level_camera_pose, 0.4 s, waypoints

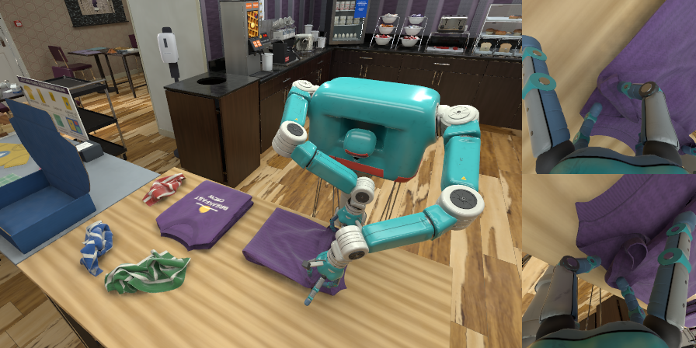R 279 747 730, -17 98 10, -84 -20 50, 35, tips 0 -24 123, 95 0 110, 0 24 123, -96 0 109. L 159 748 537, -30 94 18, -81 -35 47, 35, tips 0 24 123, 96 0 108, 0 -24 123, -89 0 115. Base. Camera 1590, -1 55 84, 100 2 0
R570687433483598510416480550035t500500500i500500500m500500500r500500500 L540687384470594518419465547035t500500500i500500500m500500500r500500500 B500500500

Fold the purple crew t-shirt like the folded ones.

R564683434509599495414511551055t500490500i502500498m500510500 L539686385490599506415488551055t500510500m500490500r496500496
